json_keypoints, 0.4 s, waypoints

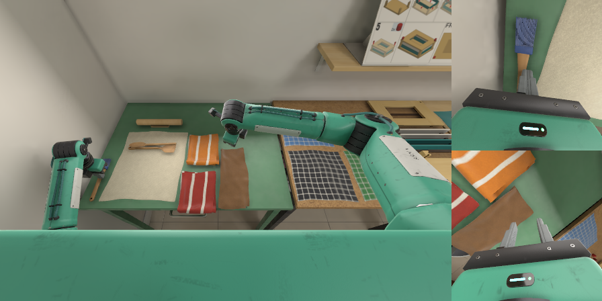R 583 -40 933, 30 -8 -95, 86 -40 31, 44. L 476 561 805, 5 11 -99, 0 -99 -11, 0. Base. Head 0 55. Camera 127 2 1505, 57 0 -82, 0 -100 0
{"right": {"points": [546.4, -29.9, 1046.5, 555.4, -27.2, 922.7, 610.2, -52.6, 942.4]}, "left": {"points": [470.2, 547.3, 924.3, 476.0, 550.6, 804.1, 476.1, 570.4, 806.3]}, "base": [0.0, 0.0, 0.000], "head": [0.000, 0.961]}

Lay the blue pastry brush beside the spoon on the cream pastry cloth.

{"right": {"points": [546.4, -29.9, 1046.4, 555.4, -27.2, 922.6, 610.2, -52.6, 942.3]}, "left": {"points": [472.6, 550.0, 926.4, 476.4, 549.2, 805.8, 476.5, 573.6, 808.2]}, "base": [0.0, 0.3, 0.000]}
